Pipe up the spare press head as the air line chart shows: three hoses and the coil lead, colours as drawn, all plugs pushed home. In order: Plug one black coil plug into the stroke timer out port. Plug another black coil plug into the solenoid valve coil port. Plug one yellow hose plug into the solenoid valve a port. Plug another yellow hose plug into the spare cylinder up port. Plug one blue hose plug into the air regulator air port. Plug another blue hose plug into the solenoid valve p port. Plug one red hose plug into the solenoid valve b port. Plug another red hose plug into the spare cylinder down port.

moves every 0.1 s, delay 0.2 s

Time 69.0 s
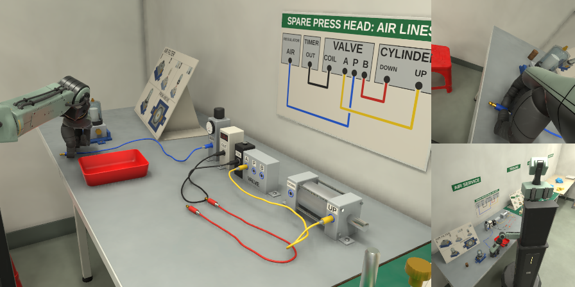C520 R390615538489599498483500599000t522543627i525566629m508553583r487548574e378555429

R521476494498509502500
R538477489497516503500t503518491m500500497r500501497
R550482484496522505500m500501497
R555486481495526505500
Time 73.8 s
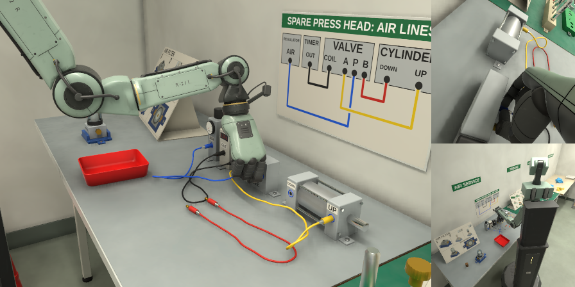C520 R519606480492593535531536412000t520544627i525567630m508554576r487552568e427547461

R513499509500503501500
R511498509
R510498508
hold
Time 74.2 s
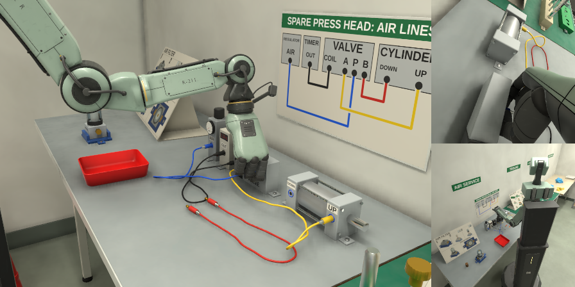C520 R521605481493593535525536410000t516545627i525567630m508554576r487552567e431545463

hold
R502500502500500500500
R496501497t507512494i503486492
R496501497t502504498i501495498
Rt498500499i500501500
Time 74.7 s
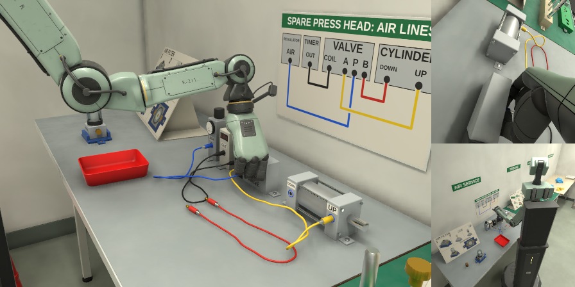C520 R521605481493593535525536410000t516545627i525567630m508554576r487552567e431545462

hold
R497501499t499500500i500501500
R498501499i500501500
Rt499498500i499503500
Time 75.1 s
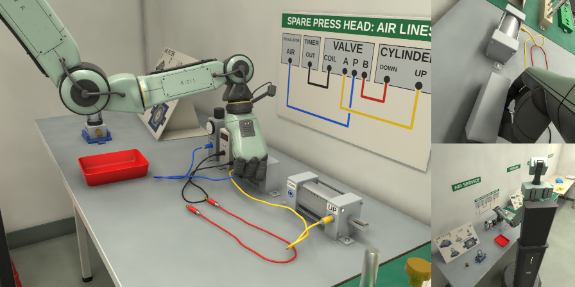C520 R520605480493593535525536410000t516543627i525568631m508554576r487552567e430546462

R499501500t502493501i499508499m500499504r500499504
Rt505490503i499509500m500499508r500497507
Rt505493501i499505500m500498509r500497509
Rt504499500m500500507r500498507
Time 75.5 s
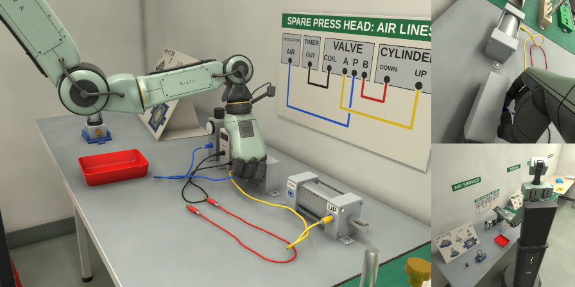C520 R520606480492593535525536410003t516541627i524572630m508554577r487551568e430546462

Rm500500505r500500505
Rr500500503
Rm500500502r500500502
hold
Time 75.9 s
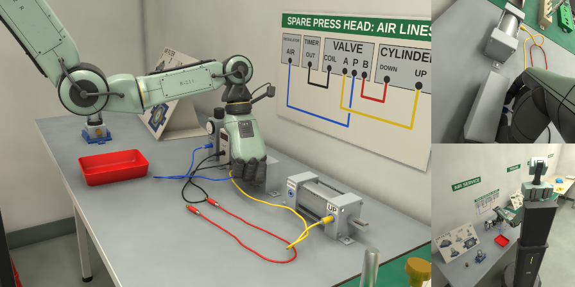C520 R520606480493593535525536410010t522535628i523577630m508552587r487548578e429546462

R499498499m500500501
R496490493500498500500
R493484486499494500500
R488487481497484498500
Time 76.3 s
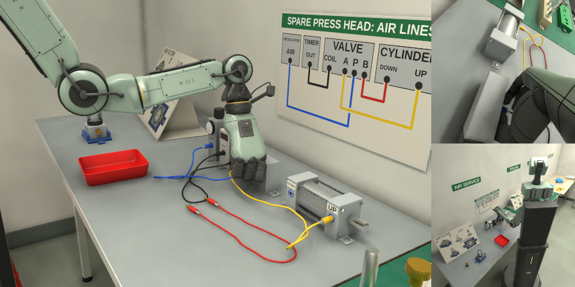C520 R519605479492593535526536410010t522536628i523577630m508552589r487548579e429546462

R484493479496474497500
R482498479496468496500
R483501479496465494500
R483503480496466494500
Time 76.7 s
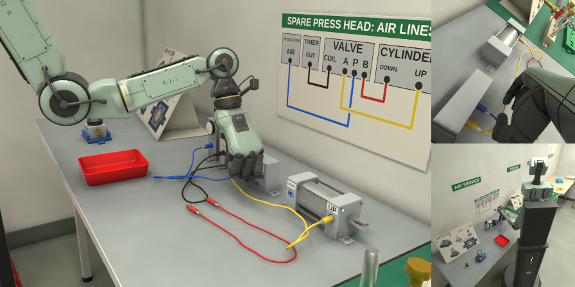C520 R513600471486595528552531420010t522536628i523577630m508552589r487548579e421550458

R483502481497468494500
R484502482499469494500
R484502482500470494500
R485502483500471494500
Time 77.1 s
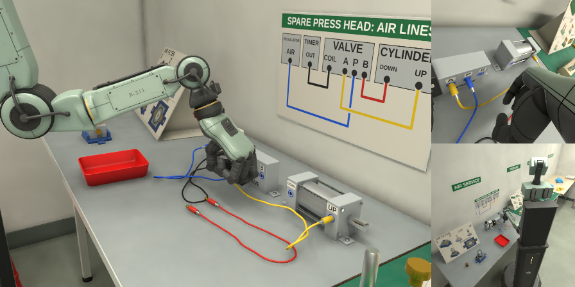C520 R506601462484598515587521456010t522536628i523577630m508552589r487548579e405556452

R486502484500472494500
R486502484501473494500
R486501484502474495500
R486501485502474496500
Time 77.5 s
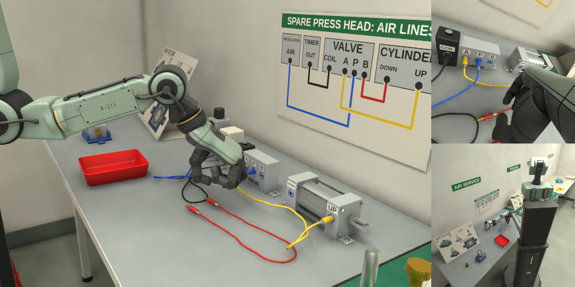C520 R499602454488599508599512498010t522536628i523577630m508552589r487548579e393557448

R487502485502475496500
R488503486503476496500
R489504488503478497500
R492505490502483498500
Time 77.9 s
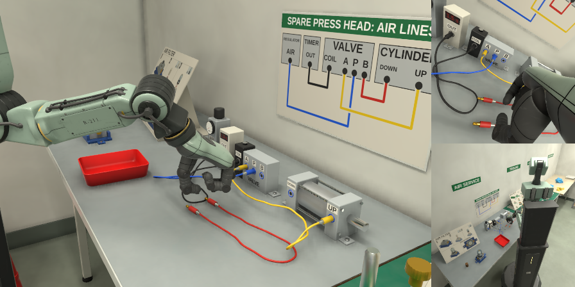C520 R493602447492599508593504537010t522536628i523577630m508552589r487548579e389557448

R495506493501489499500
R497504497501495500500
hold
R500500500
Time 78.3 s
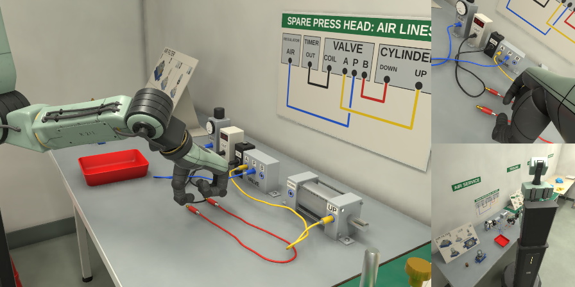C520 R490604444494599509582500557010t522536628i523577630m508552589r487548579e391557446

hold
R500504503499500500500
R498514509
R497522513499499500500
R497522510
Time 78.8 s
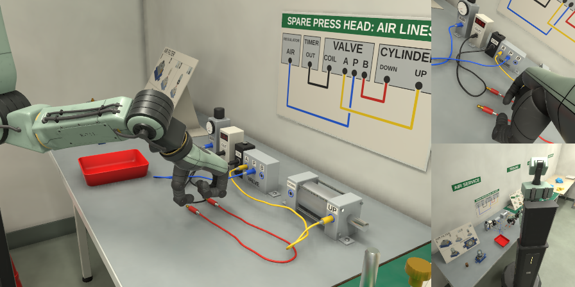C520 R490605444494599509582500557010t522536628i523577630m508552589r487548579e391557446

R499517504t500502500i500497500
R500510501t500504500i500495500
R500505500
R500502500t500503500i500495500
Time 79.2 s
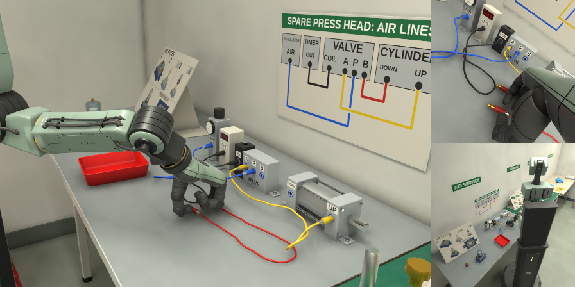C520 R489614448493599508582501558009t522536628i523577631m508552589r487548579e389557447

R500502500i500495500
hold
R499502500t500502500i500495500
R499503500t500503500
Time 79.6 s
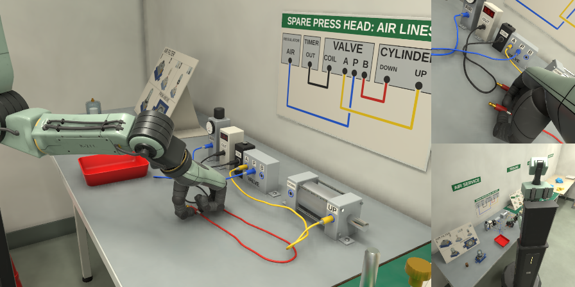C520 R489615448494599508582500558002t522540628i524571630m508552589r487548579e389557447

Rt500501499i500499499
Rt501508496i501493496m500500498r500500498
Rt502515492i503486491m500500496r500500496
Rt503518491i504483490
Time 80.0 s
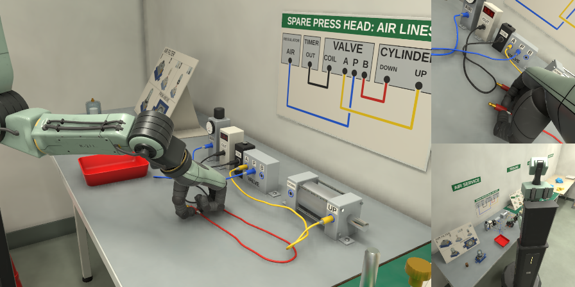C520 R489615448494599508582500558000t522541628i524568630m508552589r487548579e389557447

Ri503484491m500500496r500500496
R499497500t503517492i504483491m500500496r500500497
R500487500500502501500m500500496r500500497
R503479502501508502500i503483490m500500496r500501497
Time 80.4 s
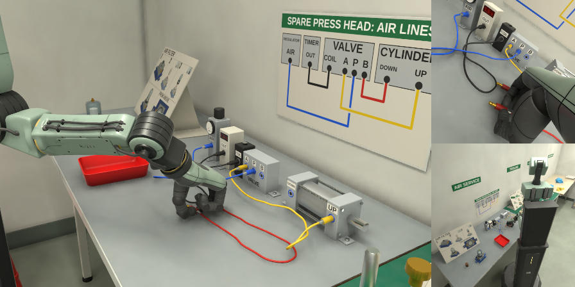C520 R489616448494599508582500558000t522544627i525567629m508552585r487548575e389557447

R506481505501518505500
R509486506502525507500i504483489m500500496r500501497
R510490507503528507500
R510493507504529507500t502517491m500501497r500501497
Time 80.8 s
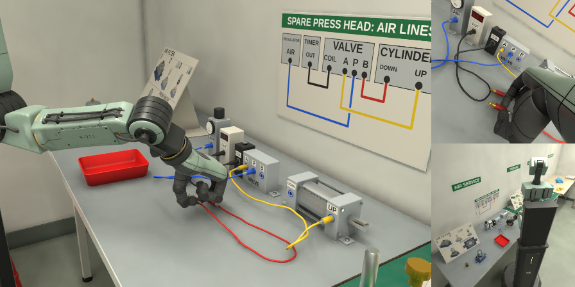C520 R490609449491599510589503545000t523543628i526566630m508552580r487549571e388558448

R509494507505529507500
R510494507505529506500
R510494507505529505500m500501499r500501499
R509494507506529504500
